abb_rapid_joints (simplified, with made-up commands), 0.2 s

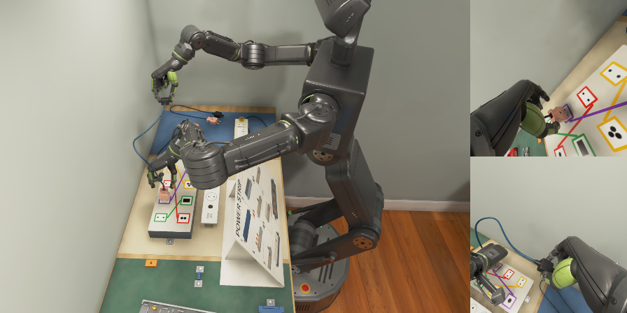R joints 76 -1 -51 73 55 -78 40, 554 146 1124, -14 34 -93, 89 45 3, 10, tips 14 30 124, 15 65 125, 6 45 62, -10 43 56, -22 42 51. L joints 94 55 -117 110 42 -79 82, 486 341 914, -12 32 -94, -94 -33 0, 32, tips 15 -15 124, 15 -79 125, 6 -44 74, -10 -40 66, -21 -39 60. Torso joints 461. Base. Camera -10 941 1768, 26 -67 -70, -93 -37 1
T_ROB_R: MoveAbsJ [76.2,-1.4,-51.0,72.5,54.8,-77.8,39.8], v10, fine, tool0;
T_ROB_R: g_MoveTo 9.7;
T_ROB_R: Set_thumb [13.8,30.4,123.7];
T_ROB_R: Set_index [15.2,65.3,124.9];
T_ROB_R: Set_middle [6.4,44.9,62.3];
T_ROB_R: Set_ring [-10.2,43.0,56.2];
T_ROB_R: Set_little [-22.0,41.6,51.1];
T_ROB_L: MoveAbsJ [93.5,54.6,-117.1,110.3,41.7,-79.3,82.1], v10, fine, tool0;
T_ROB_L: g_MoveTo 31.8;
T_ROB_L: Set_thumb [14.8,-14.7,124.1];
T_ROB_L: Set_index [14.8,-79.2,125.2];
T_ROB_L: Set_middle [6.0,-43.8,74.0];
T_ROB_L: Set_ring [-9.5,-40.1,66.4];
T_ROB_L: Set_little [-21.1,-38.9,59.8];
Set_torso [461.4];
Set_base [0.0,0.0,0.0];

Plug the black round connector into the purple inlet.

T_ROB_R: g_MoveTo 0.0;
T_ROB_R: Set_thumb [18.8,67.3,105.9];
T_ROB_R: Set_index [22.8,26.2,105.0];
T_ROB_R: Set_ring [-10.7,42.6,55.7];
T_ROB_R: Set_little [-21.4,40.8,51.7];
T_ROB_L: MoveAbsJ [92.6,55.0,-117.4,110.0,40.7,-78.6,82.5], v50, fine, tool0;
T_ROB_L: g_MoveTo 31.7;
T_ROB_L: Set_thumb [15.0,-14.4,124.1];
T_ROB_L: Set_index [14.8,-79.4,125.2];
T_ROB_L: Set_middle [6.0,-43.9,74.1];
T_ROB_L: Set_ring [-9.6,-40.1,66.6];
T_ROB_L: Set_little [-21.1,-38.4,59.3];
Set_base [0.0,-0.1,0.0];
